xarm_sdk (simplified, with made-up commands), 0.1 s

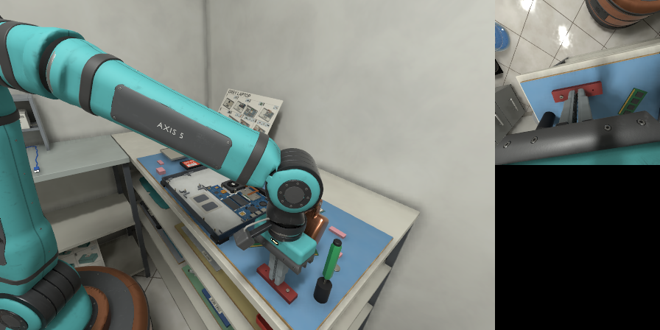R 551 -360 36, 0 0 -100, -21 98 0, 5. Camera 328 -593 431, 46 78 -43, 87 -49 5
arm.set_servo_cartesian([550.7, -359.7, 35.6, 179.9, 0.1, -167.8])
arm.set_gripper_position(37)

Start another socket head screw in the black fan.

arm.set_servo_cartesian([551.7, -351.7, 53.5, 179.8, 0.0, -163.7])
arm.set_gripper_position(0)
